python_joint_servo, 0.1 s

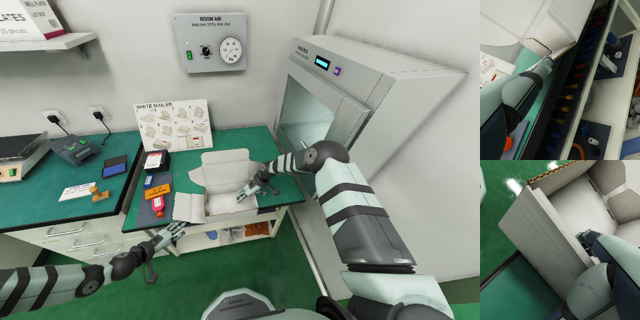R joints 102 11 13 73 -13 -32 -92, 528 -146 804, 2 -19 -98, -2 98 -19, 81, tips 13 -31 89, 18 110 90, 3 111 91, -10 111 88. L joints 95 61 20 120 -26 20 -106, 392 218 793, 17 -12 -98, -79 58 -21, 25, tips 47 -87 63, 23 -120 82, 4 -128 86, -15 -120 84. Torso joints 757. Base. Camera 131 -12 1492, 69 -12 -71, -17 -99 0
right.servo_j([1.783, 0.186, 0.225, 1.270, -0.225, -0.563, -1.613])
right.gripper.move(0.081)
right.move_thumb(0.013, -0.031, 0.089)
right.move_index(0.018, 0.110, 0.090)
right.move_middle(0.003, 0.111, 0.091)
right.move_ring(-0.010, 0.111, 0.088)
left.servo_j([1.666, 1.065, 0.345, 2.094, -0.455, 0.349, -1.847])
left.gripper.move(0.025)
left.move_thumb(0.047, -0.087, 0.063)
left.move_index(0.023, -0.120, 0.082)
left.move_middle(0.004, -0.128, 0.086)
left.move_ring(-0.015, -0.120, 0.084)
torso.move(0.757)
base.move(0.000, 0.000, 0.000)

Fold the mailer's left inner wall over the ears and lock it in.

right.servo_j([1.767, 0.154, 0.213, 1.252, -0.190, -0.559, -1.598])
right.move_middle(0.001, 0.106, 0.096)
right.move_ring(-0.011, 0.111, 0.088)
left.servo_j([1.676, 1.108, 0.380, 2.170, -0.489, 0.371, -1.909])
left.gripper.move(0.026)
left.move_index(0.023, -0.121, 0.081)
left.move_middle(0.004, -0.129, 0.086)
left.move_ring(-0.015, -0.120, 0.083)
